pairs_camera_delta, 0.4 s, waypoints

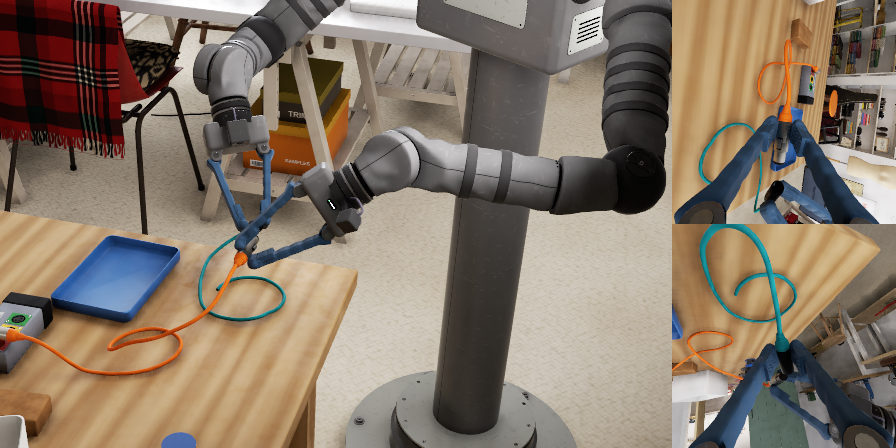R -129 -5 1601, 21 96 -20, 97 -17 20, 17. L -124 38 1491, -84 52 14, -54 -80 -27, 17. Camera 1689, 4 -86 -51

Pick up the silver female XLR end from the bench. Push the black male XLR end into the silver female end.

R: position x=+5 y=+3 z=-18 rotation rx=+10.7 ry=+18.6 rz=-11.6 grip=-17 | L: position x=+2 y=-15 z=-2 rotation rx=-13.9 ry=-14.5 rz=+14.7 grip=-17
